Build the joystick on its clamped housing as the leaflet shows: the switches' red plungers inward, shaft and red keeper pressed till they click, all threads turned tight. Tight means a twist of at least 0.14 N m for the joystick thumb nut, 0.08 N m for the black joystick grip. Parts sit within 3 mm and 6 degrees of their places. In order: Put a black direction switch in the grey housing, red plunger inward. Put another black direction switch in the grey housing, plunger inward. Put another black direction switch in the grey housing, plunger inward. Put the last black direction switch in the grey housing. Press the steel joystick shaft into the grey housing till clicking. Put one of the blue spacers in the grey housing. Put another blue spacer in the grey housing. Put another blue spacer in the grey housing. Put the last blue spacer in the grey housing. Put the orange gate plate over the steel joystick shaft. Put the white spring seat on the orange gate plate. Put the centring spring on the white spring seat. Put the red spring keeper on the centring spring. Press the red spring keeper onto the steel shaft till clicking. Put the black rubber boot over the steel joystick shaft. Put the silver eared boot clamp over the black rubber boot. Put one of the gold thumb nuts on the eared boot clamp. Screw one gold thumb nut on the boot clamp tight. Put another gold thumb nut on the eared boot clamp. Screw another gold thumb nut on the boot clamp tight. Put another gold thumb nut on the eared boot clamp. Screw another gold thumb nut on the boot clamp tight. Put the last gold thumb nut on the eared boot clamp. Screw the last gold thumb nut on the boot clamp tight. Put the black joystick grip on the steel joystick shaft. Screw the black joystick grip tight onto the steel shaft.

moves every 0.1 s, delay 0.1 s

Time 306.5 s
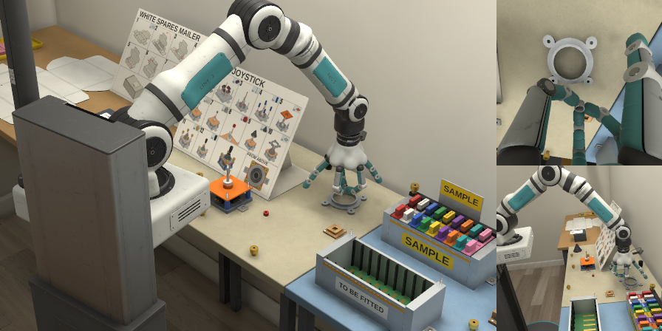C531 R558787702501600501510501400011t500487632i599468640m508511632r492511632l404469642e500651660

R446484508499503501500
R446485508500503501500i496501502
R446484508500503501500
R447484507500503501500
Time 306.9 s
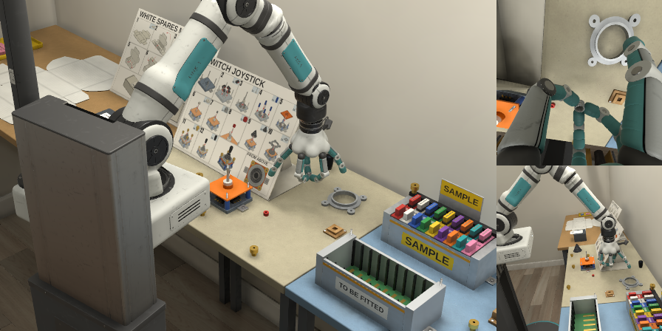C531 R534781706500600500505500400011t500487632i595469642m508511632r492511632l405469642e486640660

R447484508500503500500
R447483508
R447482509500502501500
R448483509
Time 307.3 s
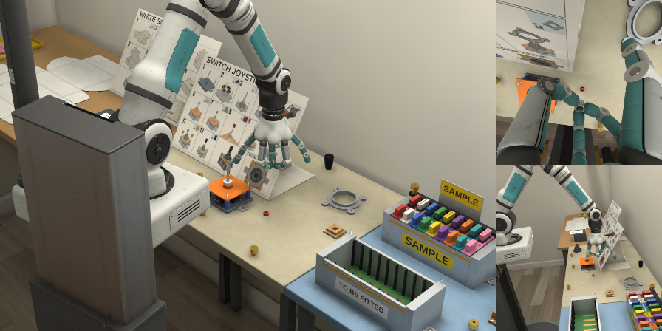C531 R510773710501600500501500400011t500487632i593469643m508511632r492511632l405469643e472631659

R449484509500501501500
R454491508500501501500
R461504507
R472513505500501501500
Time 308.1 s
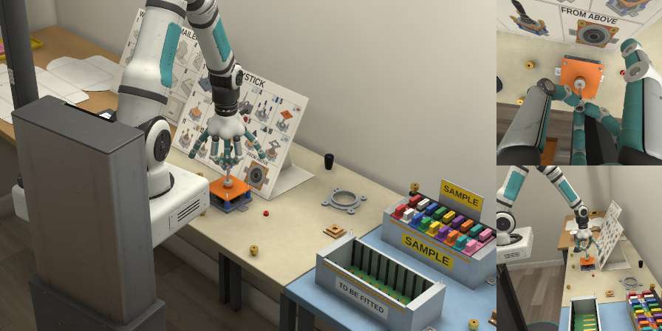C531 R486776716500600499499499400011t500487632i593469643m508511632r492511632l405469643e462630662

hold
R500499499
R501500500
R502501499
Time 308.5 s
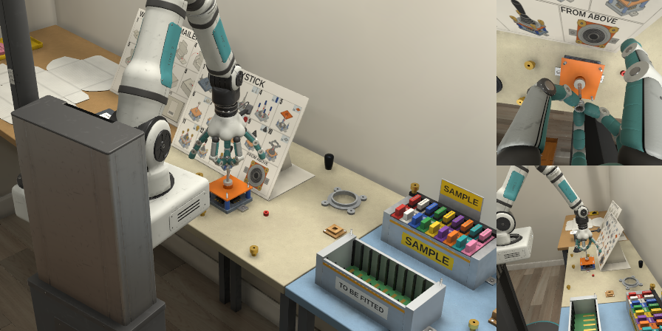C531 R486776716500600500499500400011t500487632i593469643m508511632r492511632l405469643e462630662

R502501499
hold
R500501498
R500503498
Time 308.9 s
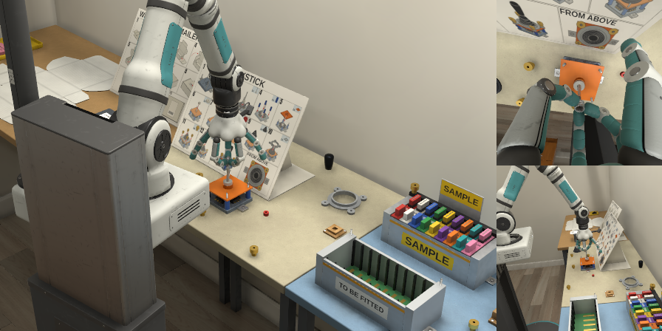C531 R486777716500600500499500400011t500487632i593469643m508511632r492511632l405469643e462630663

R500505499
R500506499
R500510498
R500517498
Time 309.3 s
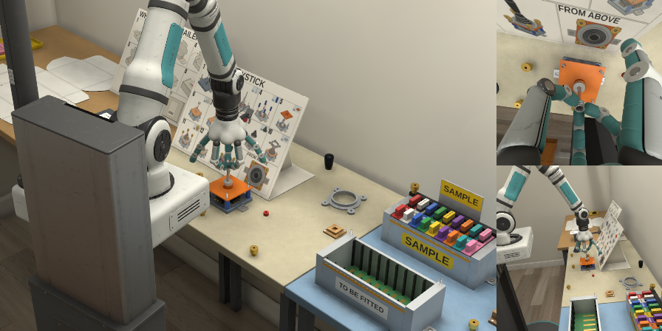C531 R486780716500600500499500400011t500487632i593469643m508511632r492511632l405469643e463632665

R500521499
R500522499
R501518499t500504497r502499499
R501510499
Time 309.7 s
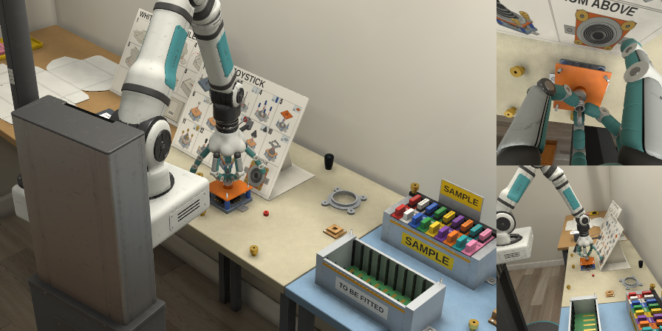C531 R486790716500600500499500400011t500487632i593469643m508511632r492511632l405469643e466637671

hold
hold
R500499499
hold
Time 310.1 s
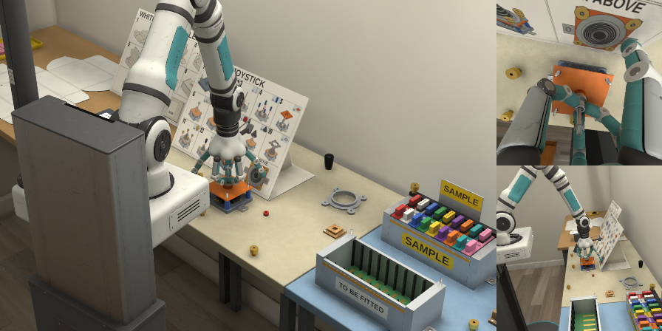C531 R486790716500600500499500400011t500487632i593469643m509512632r492511633l405469643e466638672

hold
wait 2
R501499498
Rt500502498r502497498
hold
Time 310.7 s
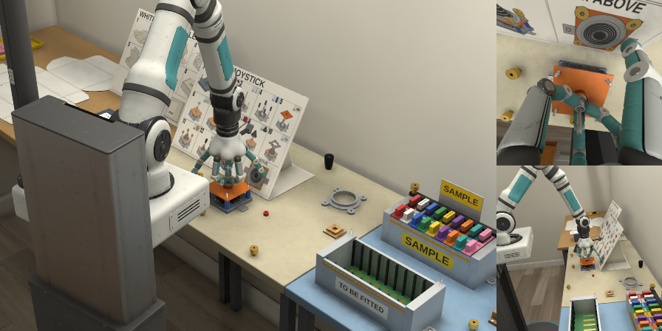C531 R487790716500600500499500400011t500487632i593469643m508512632r492511633l405469643e466638672

hold
Rt500501499m499499499r501499499
Rt500501500m500500501r500501500
Rt500499500m500501500
Rm501501500r500501500
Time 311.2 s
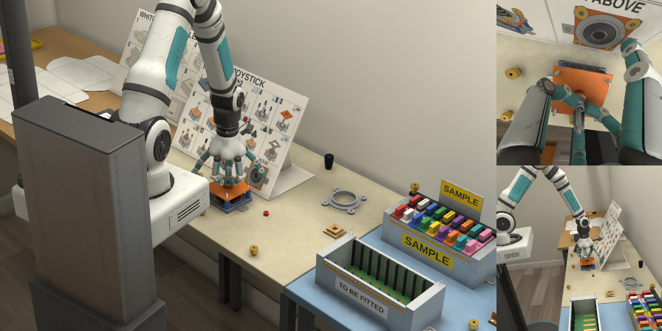C531 R487790716500600500499500400013t500486632i593469643m509512633r491512633l405469643e466638672

Rt500499500r500501500
Rt500499500m501501500r499501500
Rt500495500m503504500r497504500
Rt500496500m502503500
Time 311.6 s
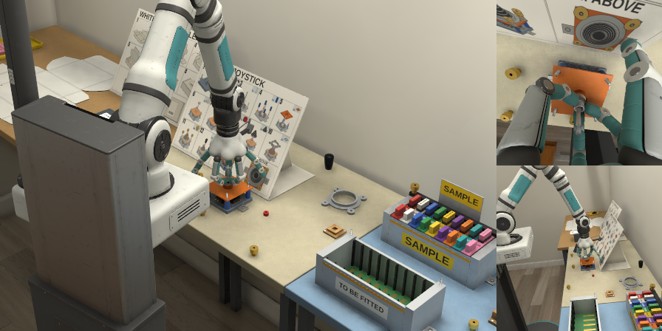C531 R487790716500600500499500400017t500484632i593469643m510514633r490513633l405469643e467638672

Ri508498495l493498495
Rt500499501i513496491m501501500l488496492
Ri515495490l487496491
Rt500499500i512496492l489497492
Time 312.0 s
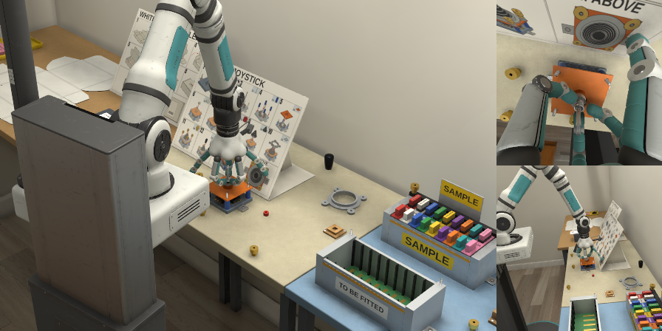C531 R487790716500600500499500400023t500481633i604466636m512516633r488516633l394465636e467638672

Rt500499500i508498494r500500499l494498494
hold
Rl496499496
R500495499t500498500i502499498m501502500r499502500l498499498
R500488498
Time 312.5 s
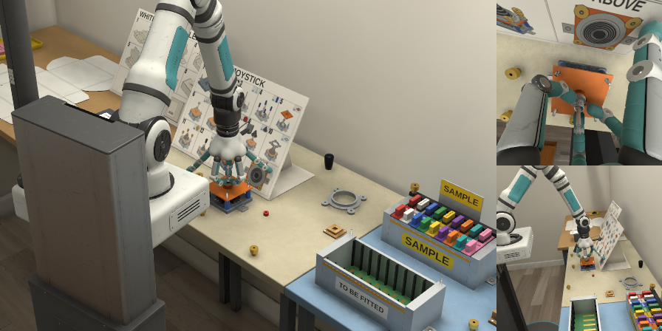C531 R487790716500600500499500400024t500480633i611464631m512516633r488516632l391465633e466637671

R500481498
R500475498l496499496
R501473498500494500500
R503474497500485500500
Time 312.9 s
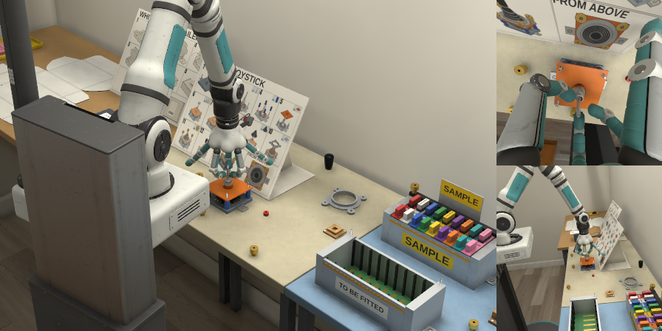C531 R487781715500600500500500400028t500478633i612464630m513518633r487518633l391464633e463632665

R505479496500473500500
R506486496500460500500
R506492496500452500500
R506496496500450500500
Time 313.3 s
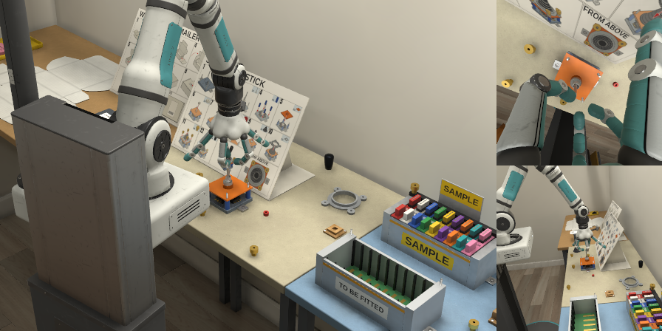C531 R489774714500600501547500412028t500478633i612464630m513518633r487518633l391465633e462628660

R505498495500450500500
R505499495500450500500
R505499495500450500500
R505500495500450500500
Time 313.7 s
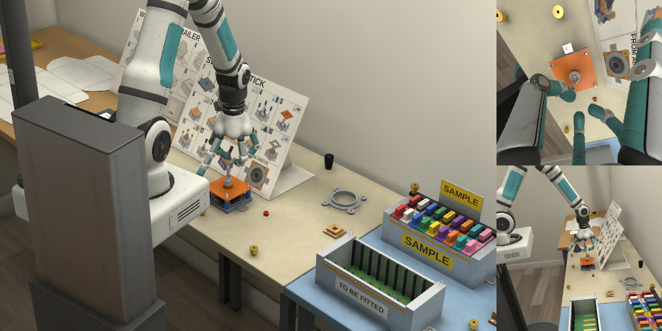C531 R491773713500600500595500469028t500478633i612463630m513518633r487518633l391465633e463628659

R504500496500450499500
R504501496500450499500
R504501495500449500500
R505501495500450500500
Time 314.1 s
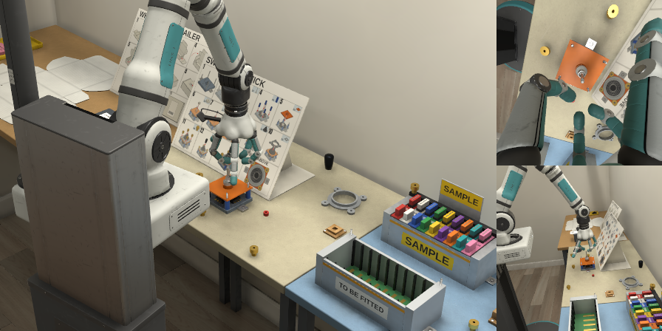C531 R493774711500600500590500543028t500478633i612463630m513518633r487518633l391465633e464628659

R506501495500450500500
R506502495500450500500
R506503495500450500500
R507504494500450499500
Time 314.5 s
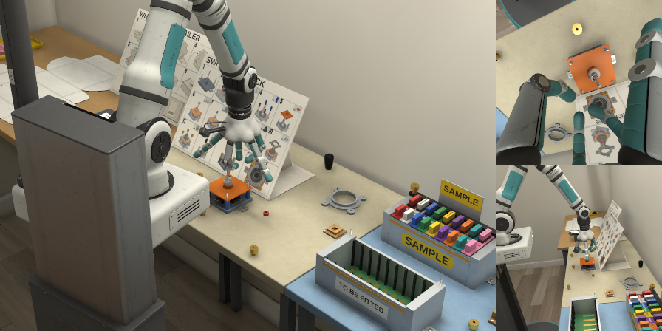C531 R495775710500600500535500594028t500478633i612463630m513518633r487518633l391465633e466629659

R509505493500451499500
R514509489500457500500
R522515484500464500500
R527524481500474500500
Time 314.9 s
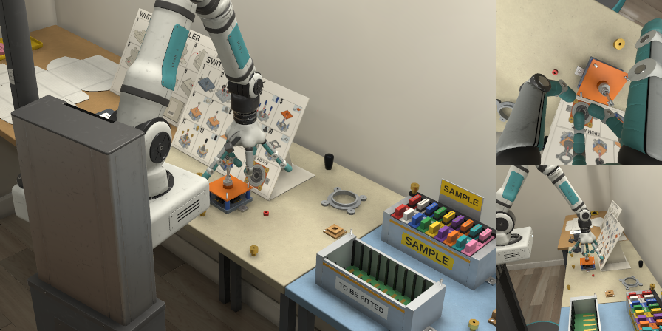C531 R500779706500600500467500595028t500478633i612463630m513518633r487518633l391465633e471631660

R527533482500486500500
R521537485500487499500
R514536488500480499500
R508529493500481499500
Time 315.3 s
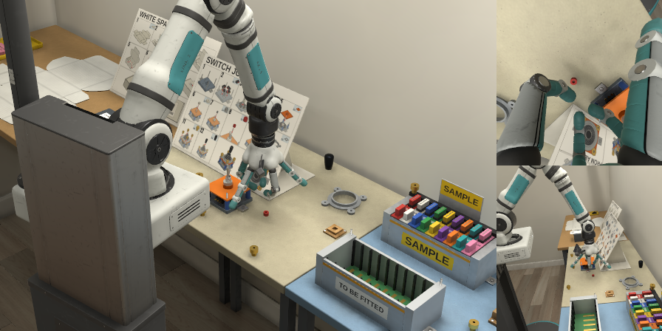C531 R511794699500600500442500582028t500478633i612463630m513518633r487518633l391465633e483641665

R504521496500488499500
R501512497500494500500
R500504499
R500500499
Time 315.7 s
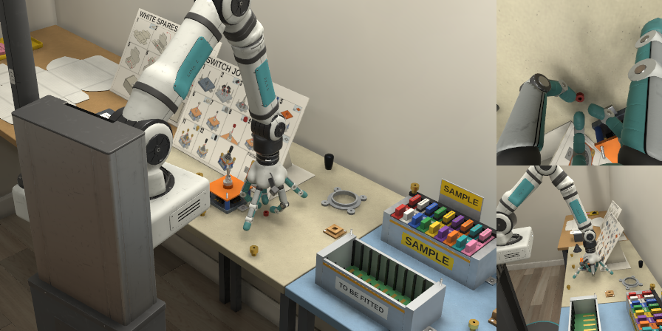C531 R512802698500600500429500571028t500478633i612463630m513518633r487518633l391465633e486646668

hold
hold
R499502500
R499507500
R499511500
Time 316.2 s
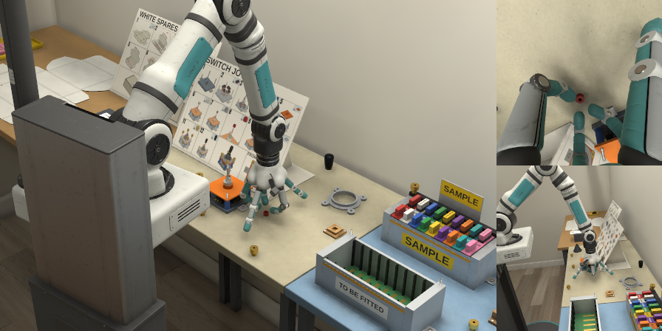C531 R512803698500600500430500571028t500478633i612463630m513518633r487518633l391465633e486647669

R499512500501500499500
R500508499
R500503499500500500500
hold
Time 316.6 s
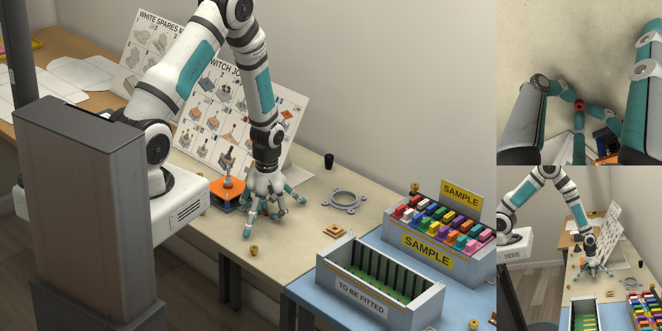C531 R512807698500600500430500571028t500478632i612463630m513518632r487518632l391465633e488649670

hold
Rt500502500m499498500r501499500
Rt500505500m497496500r503496500
hold
Rt500504500m498496500r503496500
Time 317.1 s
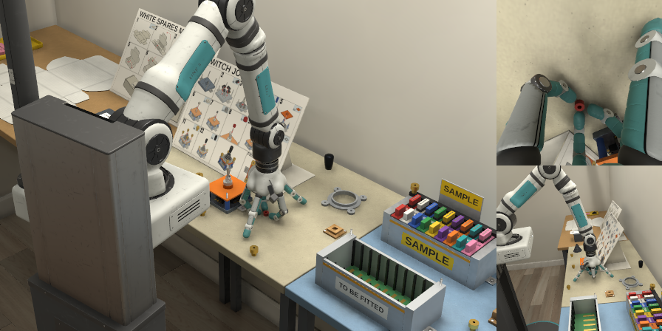C531 R512807698500600500430500571022t500482632i612463630m511515632r489516632l391465633e488649670

Rt500504500m498496500r503496500
Rt500504500m498496500
Rt500504501m497497501r503496501
Rt500499500m500501500
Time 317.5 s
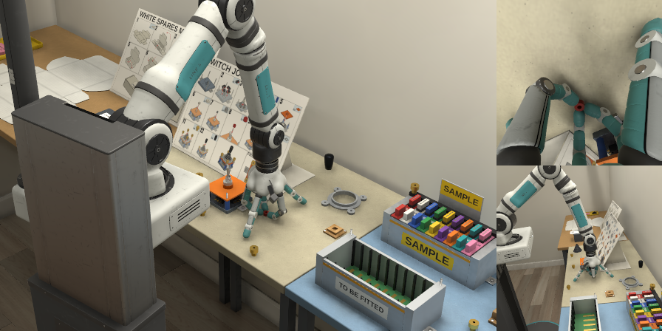C531 R512807698500600500430500571012t500486632i612463630m509512632r491512632l391465633e488649670

Rt500501499m499499499r501499499
Rt500503497i497501503m498498497r501499497l499500499
R500499498i494502505l502501502
R499492499t500504498i493502506l504501503
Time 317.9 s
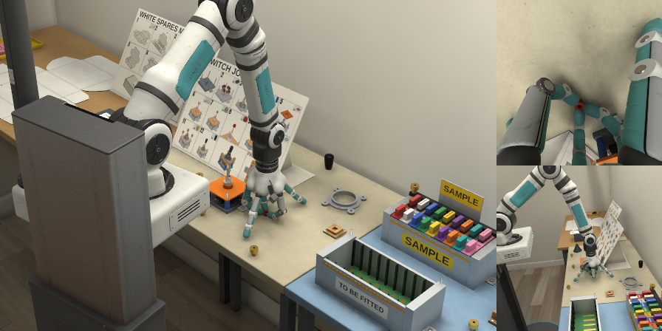C531 R512807698500600500430500571011t500486632i611464631m508512632r492511632l392465633e488649670

R497483501i494502505m499497499r501498499l504501503
R492469504i494502505l504501503
R486459508i495502504l505502503
R478456513500501500500
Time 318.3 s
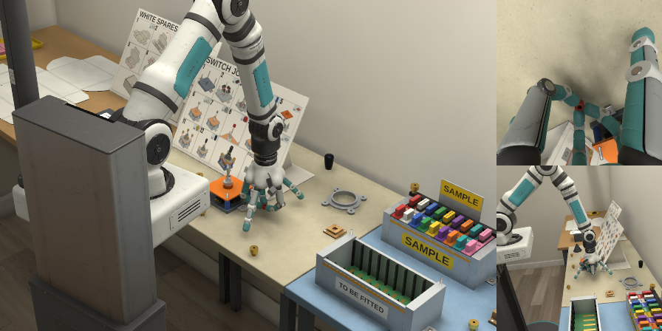C531 R510797700500600500430500571011t500487632i604466637m508512632r492511632l396466637e481640666

R472458517i499500500m499497498l504501503
R469460520l505502503
R468464521500501501500i499500501
R467473522i496502503l502500501
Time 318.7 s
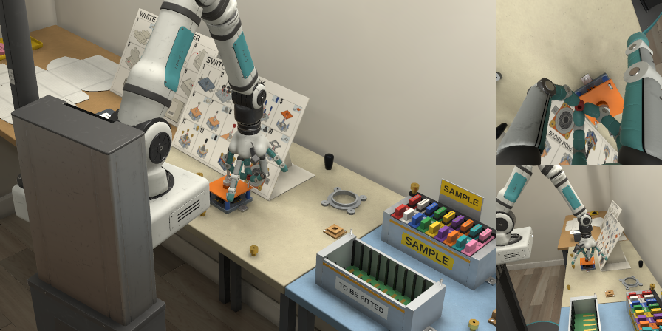C531 R497779708501600500431501572011t500487632i601467639m508511632r492511632l403469641e467630660

R469484520i496502503l502500501
R480499512i501500499l502500501
R492509503
R499508499
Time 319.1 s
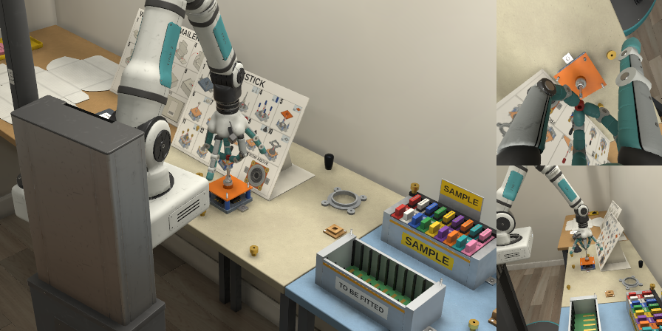C531 R487774715501600500431501572011t500487632i595469643m508511632r492511632l405469642e462629661

hold
hold
hold
R500500499500500501500
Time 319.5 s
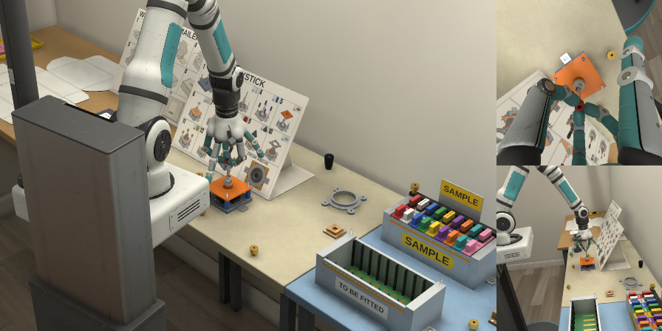C531 R486777715500600500431500572011t500487632i598469641m508511632r492511632l406469643e462630662

R501502499499500501500
R501504499
R500505498
R500506498
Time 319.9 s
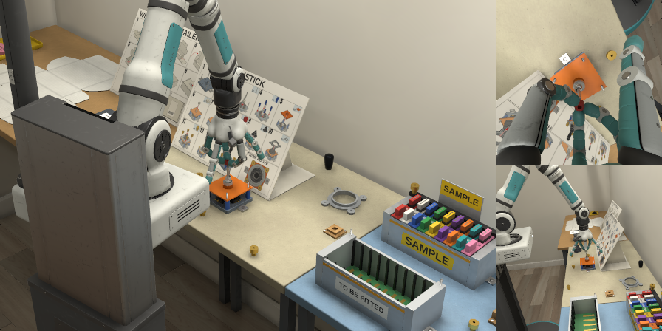C531 R486778715499600499431500572011t500487632i598469641m508511632r492511632l406469643e463631664

R500507499
R501511499
R500513499
R500511499
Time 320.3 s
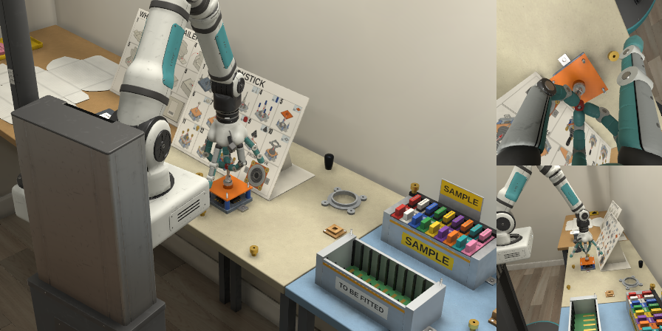C531 R486783715499600499431500572011t500487632i598469641m508511632r492511632l406469643e464634667

R500508498
R500506498m499496497r502499499
R500505499
R500503499
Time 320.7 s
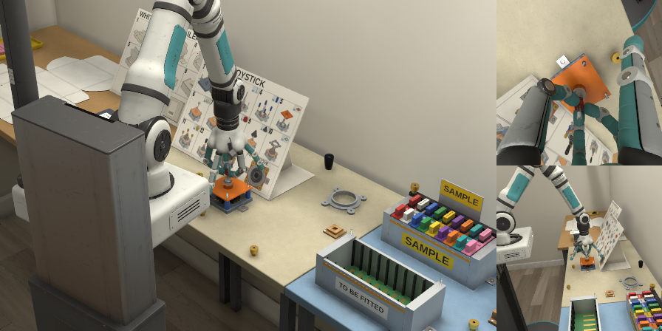C531 R486786715499600499431500572011t500487632i598469641m508511632r492511632l406469643e465636669

R500502499
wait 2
Rt500502499i503499498m499498499r501499500
Rt500501500i501500499m500499500r500499500
Rt500499500i499500500m500501500r500501500
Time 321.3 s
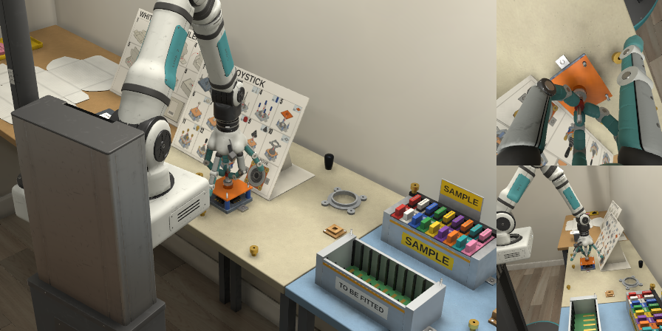C531 R486787716499600499431500572011t500487632i598468641m509511631r493511632l406469643e466636670

Ri499500500
Rt500499500i502499499m501501500r499501500
Rt500499500m501501500r499501500
Rt500498500i505498497m502501500r498502500l499500499
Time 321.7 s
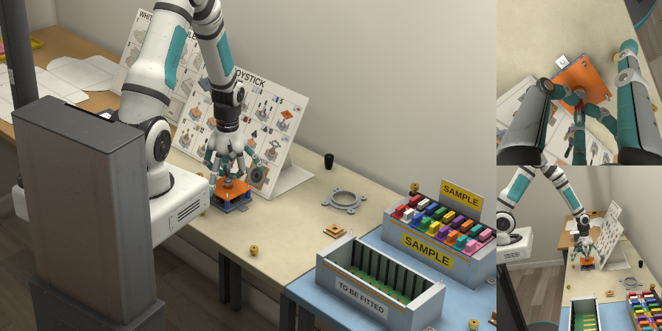C531 R486787716499600499431500572013t500485632i594470644m509512632r492512632l406469643e466636670

Rt500497500m501501500
R501498498t500498500i504499497r499501500l497499498
R501492498i507498495l490497494
R500487499i511496491m500501501r499500501l489496493
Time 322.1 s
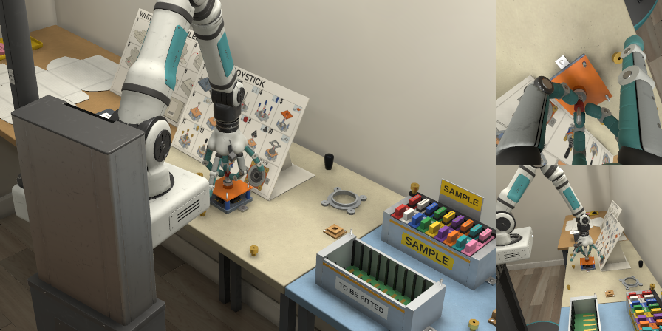C531 R486787715499600499431500572017t500483632i598468641m510513632r491514632l404469642e465635669

R500491499l488496492
R500497499i506498495l491497492
Ri504499496l493498494
hold
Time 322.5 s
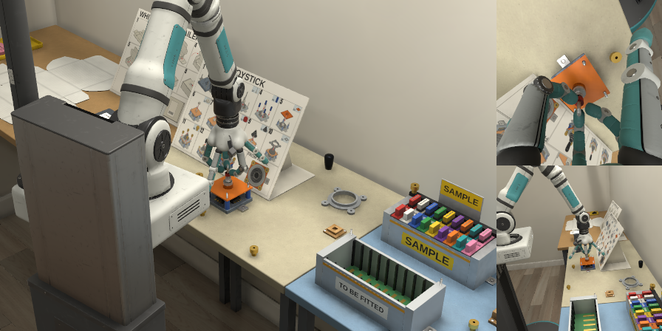C531 R486784715499600499431500572018t500483632i605466636m510514632r490514633l391464633e465634668

Rt500501500i508497493m499499500r501499500
Rt500504500m497496500r503496500l499500499
hold
Rt500504501m497496500r503496500
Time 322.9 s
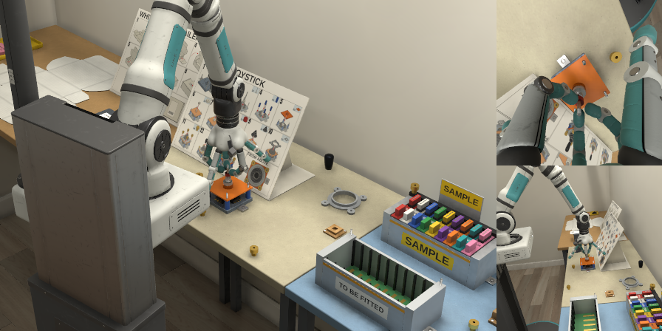C531 R486784715499600499431500572014t500485632i610464631m509512633r491512633l388464630e465634668

Rt500504501m497496500r503496500
Rt500505500i501500499m497496500r503496500
Rt500505500m497496500r504496500
Rt500505500m496495501r505495501
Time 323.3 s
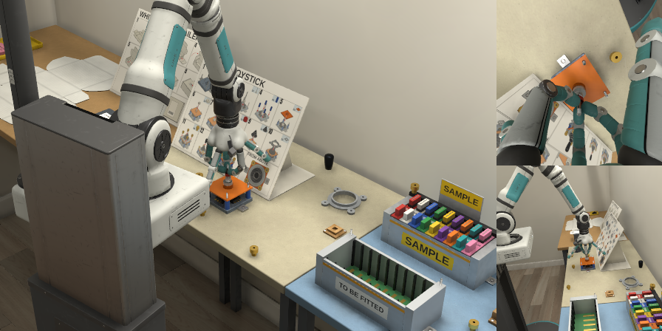C531 R486784715499600499431500572004t500490633i612463630m506508633r494508634l387464629e465634668

Rt500501498m499499498r502499498
Rt500503496i499500501m497498496r502497496l503501503
Rt500506493i496501504m496496493r503496493l506502505
Rt500506495i493502506m497496495l506502505
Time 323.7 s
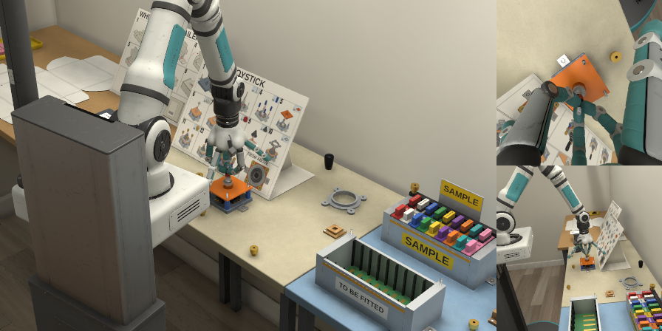C531 R486784715499600499431500572002t500491633i611464631m505507633r494507633l389464630e465634668

Rt500505496i493503506m497496496r503496496l506502505
R500501499i494502505m497497497l506502505
R500505499i495502504l506502505
R500508498l506502504
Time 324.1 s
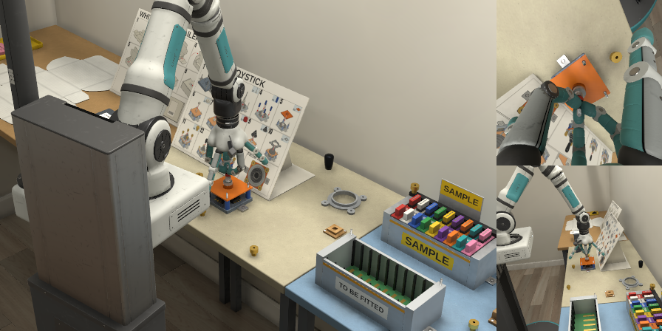C531 R486785715499600499431500572001t500491632i604466637m505506632r494507632l395466636e465635668

R500512498i497501502r503497498l506502504
R500515498m497497498r503497498l507502504
R500516498l507502504
R500517498i498501501l506502503
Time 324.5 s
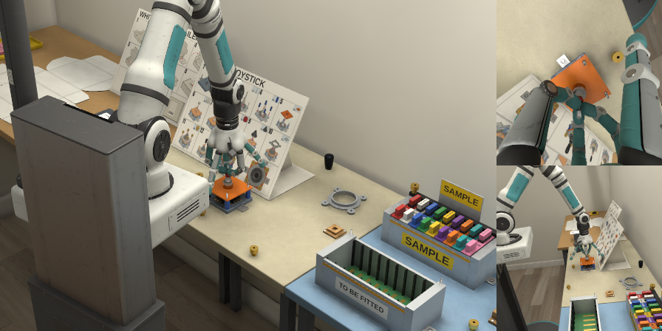C531 R486786716500600500431500572001t500491630i600468640m506506629r494506630l403469641e465635669

R500515498i497501502l505502503
R500510498
R500505498t500505500i497501502l503501501
R500500498
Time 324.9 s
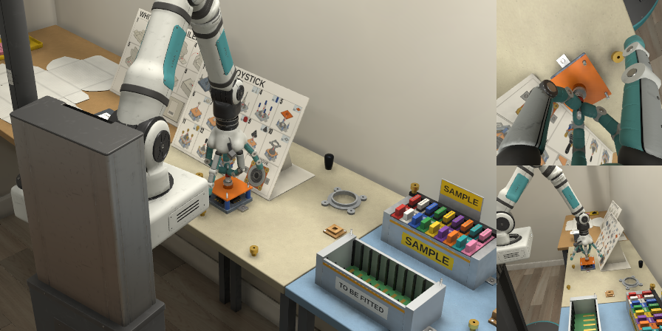C531 R486785716500600500431500572001t500491630i597468642m506506630r494506630l409471645e465635669

R500497498i499500500
R500497498
Rt500505497i499500500m497496497r504496497
Ri497501501r504495496
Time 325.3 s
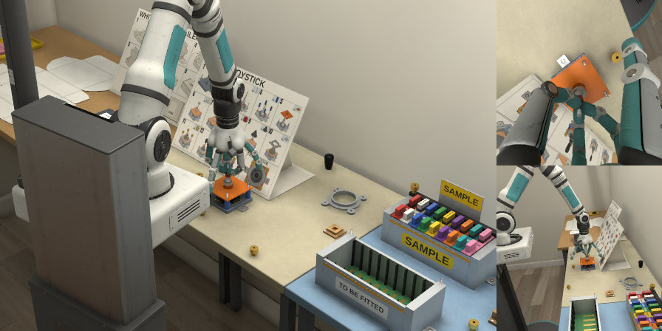C531 R486785715499600499431500572001t500492632i595469643m506507632r495507632l411471645e465635668

hold
Rt500503497i498501501m497497497r503496497
Rt500501499i501500500m499499499r501499499
Rt500499500i502499499m500501500r500501500
Ri502499499
Rt500499500m501501500r500501500
Rr499501500
Rt500497500i502500499m502503500r498503500l498499499
Rt500493500i507498496m504505500r496506499l491497495
Ri512496492l487496493
